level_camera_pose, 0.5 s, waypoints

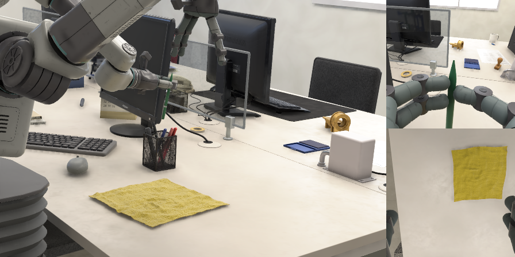R 23 195 1478, 0 100 0, -68 0 74, 126, tips 0 -75 146, 12 74 147, -12 74 147. L -51 352 1941, 70 21 68, 70 0 -72, 4, tips 0 12 129, 12 -9 130, -12 -9 131. Camera 603, 1 24 97, 100 -5 0
R506549620500600500432500574126t500500500i500500500m500500500 L487588735570521568570500428004t500500500i500500500m500500500

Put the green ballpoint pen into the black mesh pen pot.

L487604735570521568570500429000t500497498i500502499m500502499
